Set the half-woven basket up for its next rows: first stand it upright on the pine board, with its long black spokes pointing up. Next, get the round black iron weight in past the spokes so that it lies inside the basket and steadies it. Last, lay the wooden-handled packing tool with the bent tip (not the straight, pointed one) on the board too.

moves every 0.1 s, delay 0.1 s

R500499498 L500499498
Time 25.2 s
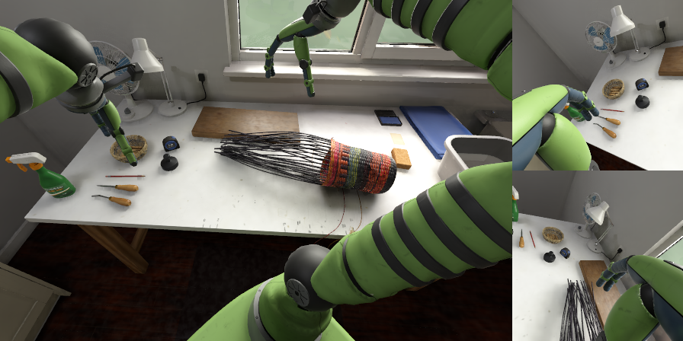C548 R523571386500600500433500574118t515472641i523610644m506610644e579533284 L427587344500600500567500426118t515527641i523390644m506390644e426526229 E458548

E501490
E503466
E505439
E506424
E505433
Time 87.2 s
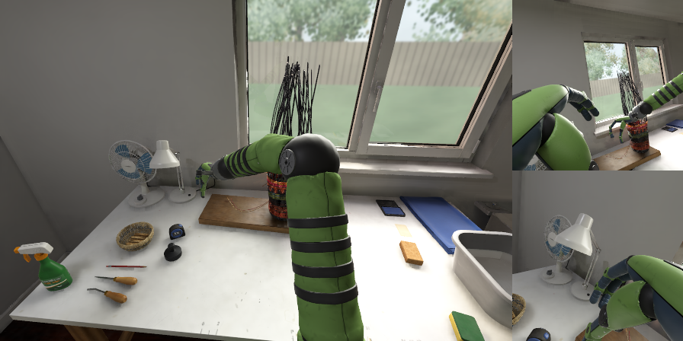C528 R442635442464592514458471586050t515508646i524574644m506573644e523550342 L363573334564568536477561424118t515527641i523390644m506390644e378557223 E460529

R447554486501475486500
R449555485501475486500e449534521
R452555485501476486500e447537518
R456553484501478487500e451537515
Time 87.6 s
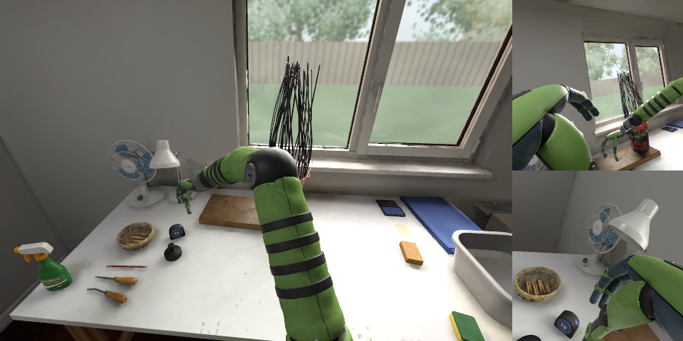C528 R425654437477597506431479569050t515508646i524574644m506573644e506561349 L363573334564568536477561424118t515527641i523390644m506390644e378557223 E460529

R461550484501480488500
R466547483500481489500
R470545483500482490500
R475539485500485491500
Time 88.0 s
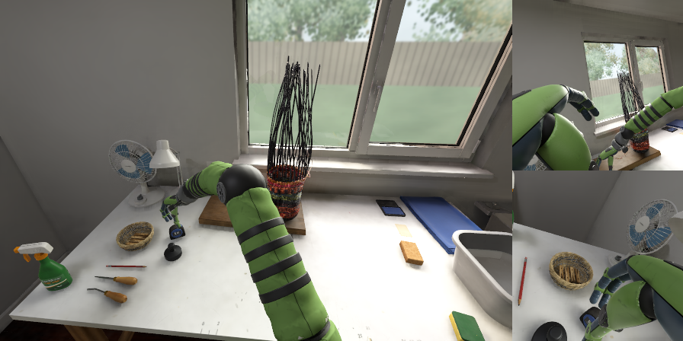C528 R413671431490599503415490551050t515508646i524574644m506573644e493572353 L363572334564568536477561424118t515527641i523390644m506390644e378557223 E460529

R481531488501488493500
R489518493501493496500
R495508496
R499501499500499500500
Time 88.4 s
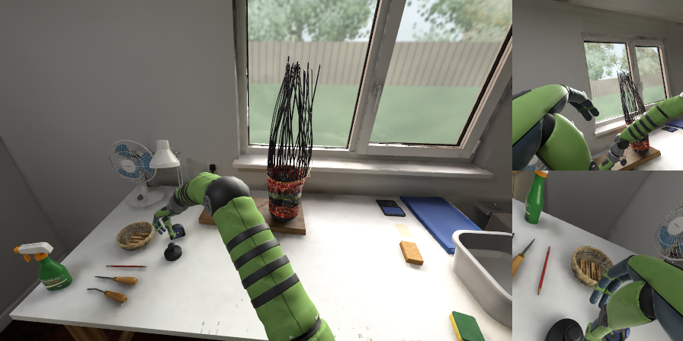C528 R408679428496600503409495542050t515508646i524574644m506573644e487579354 L363572334564568536477561424118t515527641i523390644m506390644e378557223 E460529

hold
hold
hold
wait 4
R502506500
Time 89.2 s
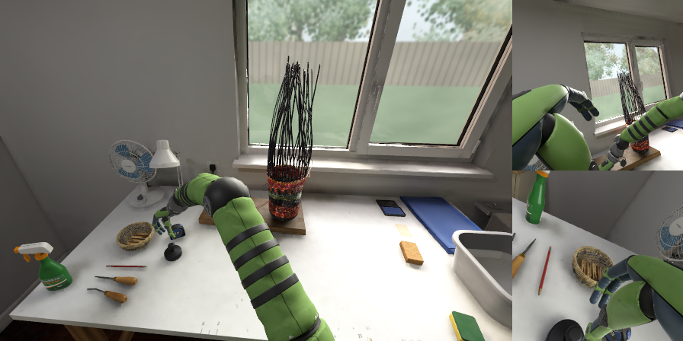C528 R408679428496600503409495541050t515508646i524574644m506573644e487579354 L363572334564568536477561424118t515527641i523390644m506390644e378557223 E460529

R502515499
R503526499
R503532499
R503534499
